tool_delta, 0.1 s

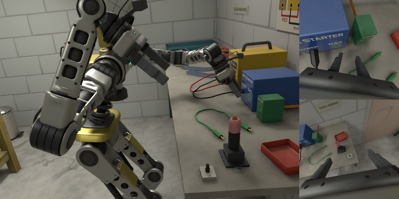R 18 148 544, 70 71 -7, -10 0 -100, 110. L 346 385 951, 49 84 -25, -45 0 -89, 39. Base. Camera 480, -4 37 93, 100 10 0

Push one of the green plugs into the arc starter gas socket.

R500500500 L506532509489501516500 B500500500
